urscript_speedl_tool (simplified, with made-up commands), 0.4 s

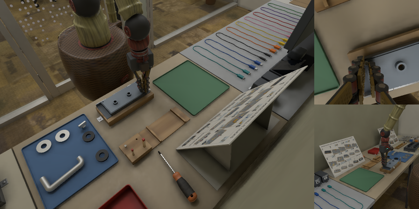R -69 591 580, 0 100 0, -91 -1 -42, 7. Base. Camera 1479, -1 77 63, 100 1 0

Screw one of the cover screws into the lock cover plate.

speedl(in_tool([0.005, -0.012, 0.000, 0.00, 0.01, 2.05]), a=5)
rq_move(254)
set_base([0.000, 0.000, 0.000])
